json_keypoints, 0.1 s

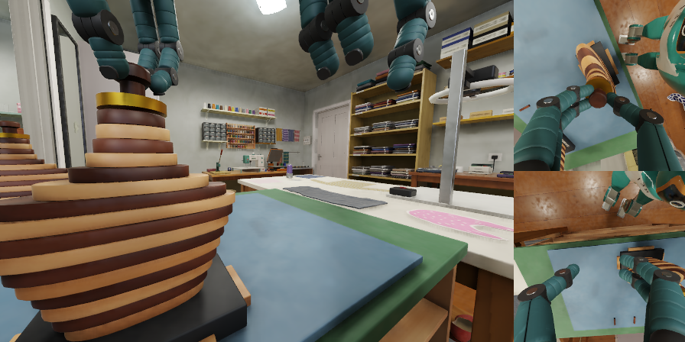R 332 -90 1105, 0 1 -100, -45 89 1, 58, tips 0 -38 145, 12 37 146, -12 37 147. L 343 103 1104, 0 1 -100, -100 3 0, 17, tips 0 17 145, 12 -16 146, -12 -18 146. Base. Head 0 5. Camera 195 0 1032, 100 0 -9, 0 -100 0
{"right": {"points": [332.0, -90.7, 1225.3, 349.5, -124.4, 1105.0, 314.9, -55.0, 1105.5], "thumb": [0.0, -37.9, 145.3], "index": [11.5, 36.7, 146.4], "middle": [-11.5, 36.8, 146.5]}, "left": {"points": [342.7, 102.6, 1224.2, 324.4, 103.9, 1104.2, 361.5, 102.8, 1104.2], "thumb": [0.0, 17.5, 145.4], "index": [11.5, -15.8, 146.0], "middle": [-11.5, -17.7, 146.1]}, "base": [0.0, 0.0, 0.000], "head": [0.000, 0.087]}

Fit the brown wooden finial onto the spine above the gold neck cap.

{"right": {"points": [332.0, -90.8, 1225.6, 349.7, -124.6, 1105.4, 315.0, -55.1, 1105.8], "thumb": [0.0, -37.3, 145.3], "index": [11.5, 36.2, 146.5], "middle": [-11.5, 37.4, 146.6]}, "left": {"points": [343.0, 103.5, 1223.4, 333.2, 110.0, 1103.4, 352.7, 98.7, 1103.3], "thumb": [0.0, 5.2, 140.9], "index": [11.5, -5.8, 142.4], "middle": [-11.5, -7.4, 142.9]}, "base": [-0.1, 0.1, 0.000], "head": [0.000, 0.090]}
